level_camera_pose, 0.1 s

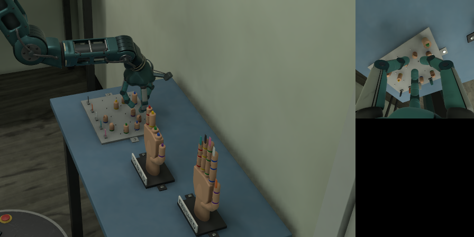R -76 1013 1483, 0 100 0, -63 0 -78, 28, tips 0 -22 152, 19 11 152, -19 11 152. Base. Camera 1088, 3 58 81, 100 -5 0
R481753621500600500437500422028t500500500i500500500m500500500 B500500500

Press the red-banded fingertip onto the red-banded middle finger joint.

R481756621500600500437500422028i500500499m501500500
